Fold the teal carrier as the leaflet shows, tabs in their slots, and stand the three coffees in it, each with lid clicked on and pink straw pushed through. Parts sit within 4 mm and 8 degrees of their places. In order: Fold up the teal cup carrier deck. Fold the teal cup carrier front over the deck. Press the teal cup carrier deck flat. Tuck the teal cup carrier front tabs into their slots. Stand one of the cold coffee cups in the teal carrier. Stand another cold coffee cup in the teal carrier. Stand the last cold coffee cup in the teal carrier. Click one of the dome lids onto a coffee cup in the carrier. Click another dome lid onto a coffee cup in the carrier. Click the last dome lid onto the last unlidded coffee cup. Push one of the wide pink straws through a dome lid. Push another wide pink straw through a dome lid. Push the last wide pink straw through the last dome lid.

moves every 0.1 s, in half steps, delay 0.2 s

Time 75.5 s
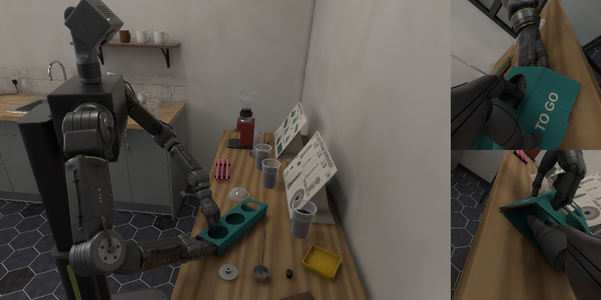C525 R483705444506599511550488586025t546587563i523621581m504629586r485623580l467603571e429624372 L488691473519597488466518592032t510485604i519437605m505442605r492466551l482467546e430628554

Rm497491509 L494494504496510498500r500500499l500500499
R498500504495502502500 L493492506495512498500t501491499i500504500m500501500r500500498l500500498e518478514
R498500505497506503500 L493490506496512498500e520478513
R499500508497508503500 L495488507494512499500t499491499r500499498
R500502511496510505500 L494488504496512500500
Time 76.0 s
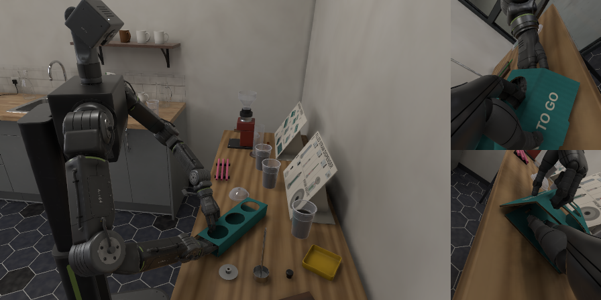C525 R483705444506599510550488586025t546587563i523621581m503628587r485623580l467603571e428624372 L488690473519597485472520594033t512485604i519436605m505443605r492465549l482466544e432625556

R499502513496512505500m499493507 L496488505494512499500t497493499i501505499
R497502512496514505500m499493506 L495490502496510498500i502505499m500499500
R497502512497514503500m499494506 L495492502496508498500t497493499r500500501
R497502512497514503500 Lt496492499l500500501
R499502513497514503500m498495505 Lt495489498i502506499m500501499
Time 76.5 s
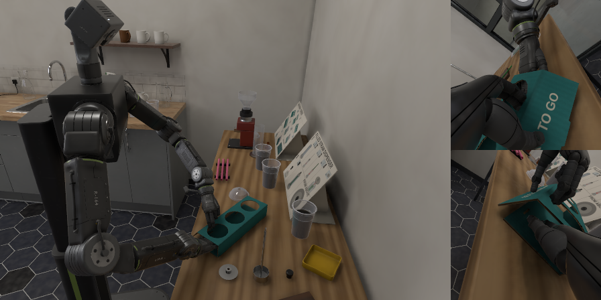C525 R482704446506599510557488581024t546587563i523621581m504627588r485623580l467603571e424627374 L488688474518597482478522595035t513486605i518435605m505442605r492464548l482466544e435622558

R500502511497512503500m497496504 Lt500486498i501507499m500502499r500500499l500499500
Lt500484497m500503499l500499499
Rm497497503 Li501507499
R500502504496502505500 Lt500486497
R500502504496502505500m496497503 Lt499489498i501505499m500501500
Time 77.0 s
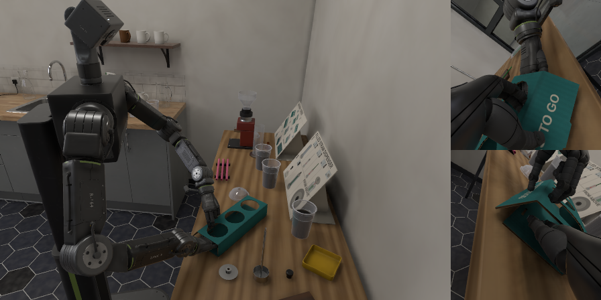C525 R482704447507599510563488577024t546587563i523621581m505627588r485623580l467603571e418631377 L488688474517597481479522595033t514485605i519436605m505444604r492464548l481465544e436621559

Rm496497503 Lt498491499m500499500
Rm496497503 L495498498t498493499i501504500
Lt498494499i501503500m500499500l501501500
R501500503m497497503 Lm500499500r500500501l501501501
R501498503494500504500m497498502 Lt497494499r500500502
R501496503493502506500 Lt497493499l500500501
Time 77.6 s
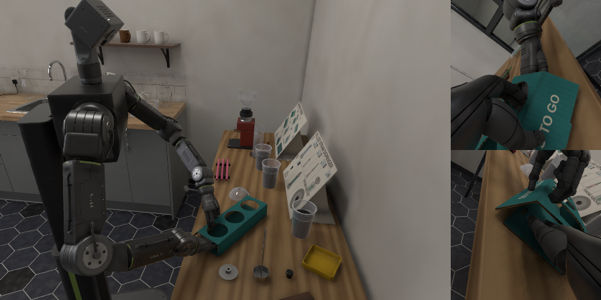C525 R482705448507599510563488577025t546587563i523621581m504628587r485623580l467603571e418631378 L488688474517597481480522595033t514485604i519437605m505443604r492464548l482465543e436621558

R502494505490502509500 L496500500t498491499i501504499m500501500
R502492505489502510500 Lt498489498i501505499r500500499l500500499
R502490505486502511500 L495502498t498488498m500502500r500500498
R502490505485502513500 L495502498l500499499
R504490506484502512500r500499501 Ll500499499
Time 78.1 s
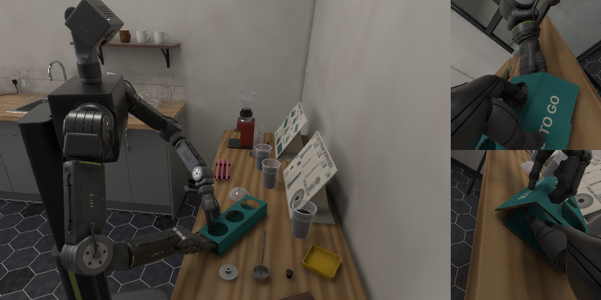C525 R482704448504600506564492577026t546587563i523621581m503630584r485623580l467603571e418632379 L488688474518597481480522595034t513486605i518437605m505443604r492464549l482466544e436621559

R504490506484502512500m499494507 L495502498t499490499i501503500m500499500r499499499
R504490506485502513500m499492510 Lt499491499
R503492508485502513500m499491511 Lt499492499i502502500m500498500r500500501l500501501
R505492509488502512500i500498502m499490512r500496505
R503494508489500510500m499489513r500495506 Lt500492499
